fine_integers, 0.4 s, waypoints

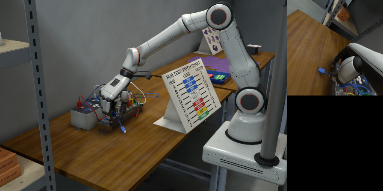R 598 212 948, 4 -7 -100, 33 94 -5, 17, tips 21 39 176, 28 93 178, 4 62 106, -14 57 94, -31 55 85. Base. Camera -199 1270 1560, 49 -80 -36, -85 -52 1
59811,21185,94838,5074,30436,-912,1674,2136,3944,17628,2778,9275,17798,446,6220,10581,-1390,5719,9356,-3051,5538,8477,0,0,0

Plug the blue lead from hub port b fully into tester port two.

56908,20307,92999,4465,30427,-434,1701,2150,3941,17630,2749,9293,17796,419,6214,10579,-1397,5721,9354,-2995,5549,8423,-1,3,0
